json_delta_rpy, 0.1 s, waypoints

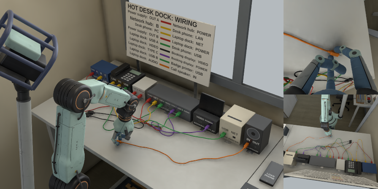R 341 78 14, -9 20 -98, -40 89 22, 28, tips 0 28 102, 17 9 146, -16 9 146. Base. Camera -504 -883 1179, 59 56 -58, 65 -76 -7

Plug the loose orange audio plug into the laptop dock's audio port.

{"arm": {"position": {"x": 0.0, "y": 0.0, "z": -0.1}, "rotation": {"roll": -0.1, "pitch": 0.0, "yaw": -0.2}, "grip": 0.12, "thumb": {"thumb_x": 0.0, "thumb_y": 0.3, "thumb_z": 0.4}, "index": {"index_x": -8.0, "index_y": -4.0, "index_z": 0.0}, "middle": {"middle_x": 8.0, "middle_y": -4.0, "middle_z": 0.0}}, "base": {"forward": -0.1, "left": -0.6, "turn_left": 0.0}}
